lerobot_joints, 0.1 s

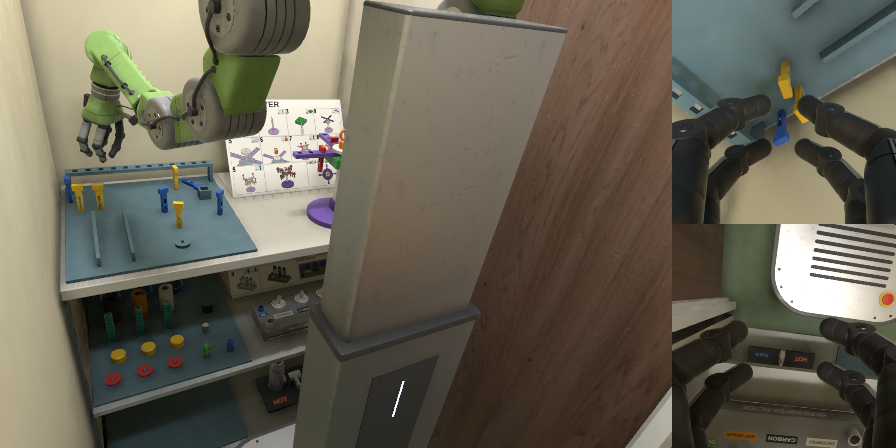R joints -4 -12 -11 85 155 88 58, 215 -185 665, -21 0 -98, -17 99 3, 50, tips 18 -33 147, 18 33 147, -18 33 147, -18 -33 147. L joints 18 25 29 55 131 121 81, 621 405 1018, 14 18 -97, -79 62 0, 18, tips 19 17 147, 18 -17 147, -18 -17 147, -18 17 147. Torso joints 833. Base. Camera -535 403 1469, 74 -46 -49, -46 -88 13
{"right_j1.pos": -3.8, "right_j2.pos": -12.0, "right_j3.pos": -10.7, "right_j4.pos": 84.7, "right_j5.pos": 154.9, "right_j6.pos": 88.0, "right_j7.pos": 57.9, "right_grip.pos": 40, "right_thumb_x.pos": 18.1, "right_thumb_y.pos": -32.7, "right_thumb_z.pos": 146.7, "right_index_x.pos": 18.4, "right_index_y.pos": 33.2, "right_index_z.pos": 146.7, "right_middle_x.pos": -18.4, "right_middle_y.pos": 33.2, "right_middle_z.pos": 146.6, "right_ring_x.pos": -18.4, "right_ring_y.pos": -33.0, "right_ring_z.pos": 146.8, "left_j1.pos": 17.8, "left_j2.pos": 25.3, "left_j3.pos": 28.7, "left_j4.pos": 55.3, "left_j5.pos": 131.1, "left_j6.pos": 121.2, "left_j7.pos": 80.6, "left_grip.pos": 14, "left_thumb_x.pos": 18.5, "left_thumb_y.pos": 16.6, "left_thumb_z.pos": 146.7, "left_index_x.pos": 18.4, "left_index_y.pos": -16.9, "left_index_z.pos": 146.8, "left_middle_x.pos": -18.4, "left_middle_y.pos": -16.8, "left_middle_z.pos": 146.5, "left_ring_x.pos": -18.4, "left_ring_y.pos": 16.6, "left_ring_z.pos": 146.7, "t1.pos": 833.5, "forward.pos": 0.0, "left.pos": 0.0, "turn_left.pos": 0.0}

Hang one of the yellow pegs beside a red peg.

{"right_j1.pos": -3.8, "right_j2.pos": -12.0, "right_j3.pos": -10.7, "right_j4.pos": 84.7, "right_j5.pos": 154.9, "right_j6.pos": 88.0, "right_j7.pos": 57.9, "right_grip.pos": 40, "right_thumb_x.pos": 18.0, "right_thumb_y.pos": -32.7, "right_thumb_z.pos": 146.7, "right_index_x.pos": 18.4, "right_index_y.pos": 32.9, "right_index_z.pos": 146.6, "right_middle_x.pos": -18.4, "right_middle_y.pos": 33.0, "right_middle_z.pos": 146.6, "right_ring_x.pos": -18.4, "right_ring_y.pos": -33.9, "right_ring_z.pos": 146.5, "left_j1.pos": 19.7, "left_j2.pos": 36.1, "left_j3.pos": 19.6, "left_j4.pos": 48.0, "left_j5.pos": 129.7, "left_j6.pos": 115.5, "left_j7.pos": 101.3, "left_grip.pos": 14, "left_thumb_x.pos": 18.5, "left_thumb_y.pos": 16.3, "left_thumb_z.pos": 146.8, "left_index_x.pos": 18.4, "left_index_y.pos": -16.3, "left_index_z.pos": 146.8, "left_middle_x.pos": -18.4, "left_middle_y.pos": -16.8, "left_middle_z.pos": 146.9, "left_ring_x.pos": -18.4, "left_ring_y.pos": 17.1, "left_ring_z.pos": 146.7, "t1.pos": 833.5, "forward.pos": -0.1, "left.pos": 0.1, "turn_left.pos": 0.0}
